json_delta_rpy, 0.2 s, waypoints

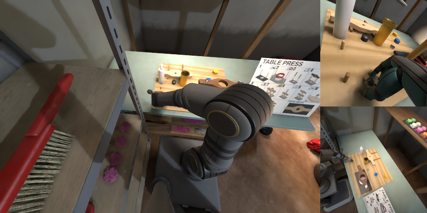R 392 174 821, 18 18 -97, 69 -72 -1, 20, tips 13 16 104, 13 62 105, 5 36 62. Base. Camera 6 167 1393, 51 6 -86, 12 -99 0

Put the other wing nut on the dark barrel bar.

{"arm": {"position": {"x": 0.0, "y": 0.0, "z": 0.1}, "grip": 0.17, "thumb": {"thumb_x": 0.0, "thumb_y": 4.8, "thumb_z": 0.0}, "index": {"index_x": 0.0, "index_y": -4.6, "index_z": 0.0}, "middle": {"middle_x": -0.1, "middle_y": 0.1, "middle_z": 0.0}}, "base": {"forward": -0.1, "left": 0.1, "turn_left": 0.0}}
